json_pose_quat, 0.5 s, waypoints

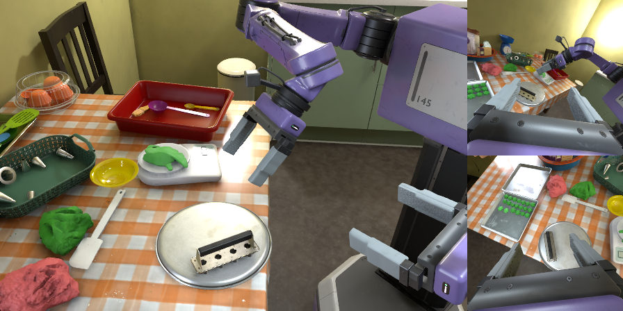R 561 -163 261, 63 -15 -76, -24 -97 0, 94. L 565 115 332, -2 -99 -13, -98 0 18, 94. Camera 969 287 712, -53 -62 -58, -76 64 1
{"right": {"position": [0.561, -0.163, 0.261], "rotation": [0.042, 0.933, -0.112, 0.340], "gripper": 0.094}, "left": {"position": [0.565, 0.115, 0.332], "rotation": [0.510, 0.574, -0.488, 0.416], "gripper": 0.094}}

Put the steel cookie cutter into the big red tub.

{"right": {"position": [0.562, -0.164, 0.176]}, "left": {"position": [0.565, 0.115, 0.248]}}
